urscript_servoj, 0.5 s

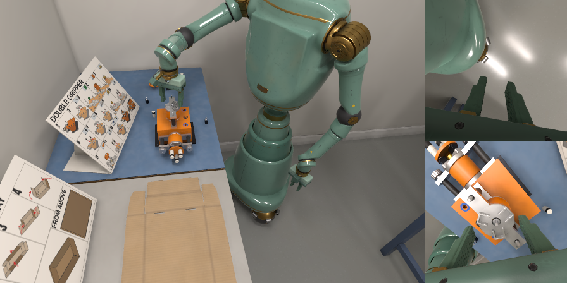R joints 64 25 -54 87 111 -137 -109, 517 -158 981, 0 0 -100, 49 -87 0, 68. L joints -13 19 -34 52 18 -31 37, 73 282 483, 0 0 -100, 2 100 0, 30. Torso joints 374. Base. Camera 964 603 1638, -47 -52 -71, -77 64 3
servoj([1.1199, 0.4329, -0.9458, 1.5231, 1.9390, -2.3893, -1.8990]) # right
rq_move(98) # right
servoj([-0.2292, 0.3350, -0.6001, 0.9134, 0.3136, -0.5417, 0.6383]) # left
rq_move(187) # left
set_torso([0.374])
set_base([0.000, 0.000, 0.0000])

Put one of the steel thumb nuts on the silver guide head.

servoj([1.1988, 0.4536, -0.9842, 1.5419, 2.0463, -2.4246, -1.8337]) # right
